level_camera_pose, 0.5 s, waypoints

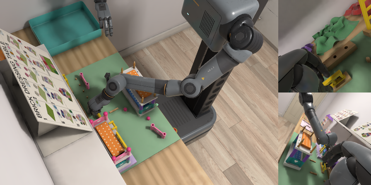R -92 1166 1049, 7 94 -33, 20 -34 -92, 72, tips 17 2 124, 28 91 125, 6 91 125, -13 40 67. L -135 1358 679, -1 100 0, 87 1 49, 17, tips 17 -31 124, 25 -65 124, 6 -64 125, -13 -40 67. Base. Camera 1415, 5 86 50, 100 -6 0
R477792512507594467520466408072t500500500i500500500m500500500r500500500 L466839420499600500587501549017t500500500i500500500m500500500r500500500 B500500500

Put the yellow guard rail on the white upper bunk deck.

R477791512507594467520466408072r500500499 L466839420499600500587501549001t500491500i500507500m500509500r500501500
